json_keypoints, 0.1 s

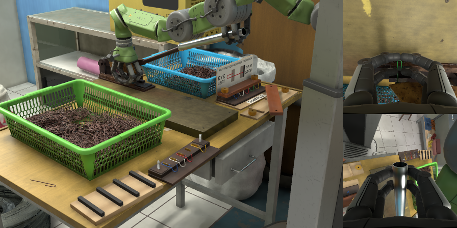R 226 145 280, -45 45 -77, -11 83 55, 0, tips 19 -7 146, 18 2 145, -18 4 145, -18 -4 145. L 615 336 52, 2 -3 -100, 93 38 1, 0, tips 18 8 130, 18 -6 130, -18 -11 130, -18 10 130. Base. Camera -819 983 621, 79 -46 -41, -51 -86 -1
{"right": {"points": [280.1, 90.2, 372.3, 227.3, 136.5, 274.5, 225.1, 153.0, 285.6], "thumb": [18.7, -6.5, 146.3], "index": [18.4, 2.4, 144.6], "middle": [-18.4, 4.2, 145.3], "ring": [-18.4, -3.9, 145.3]}, "left": {"points": [613.0, 339.5, 172.3, 624.5, 339.9, 52.5, 606.0, 332.4, 52.3], "thumb": [18.4, 7.6, 130.0], "index": [18.4, -5.8, 129.7], "middle": [-18.4, -11.2, 130.2], "ring": [-18.4, 10.1, 130.4]}, "base": [0.0, 0.0, 0.000]}

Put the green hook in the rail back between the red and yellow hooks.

{"right": {"points": [279.2, 91.5, 374.7, 226.3, 137.7, 276.9, 224.1, 154.2, 287.9], "thumb": [18.6, 27.1, 123.0], "index": [18.4, -36.9, 111.2], "middle": [-18.4, -36.9, 110.7], "ring": [-18.4, 37.5, 111.5]}, "left": {"points": [595.0, 346.2, 175.9, 605.8, 346.7, 56.0, 587.3, 339.1, 55.9], "thumb": [18.4, 6.7, 129.0], "index": [18.4, -3.5, 128.2], "middle": [-18.4, -8.1, 128.8], "ring": [-18.4, 6.8, 128.9]}}
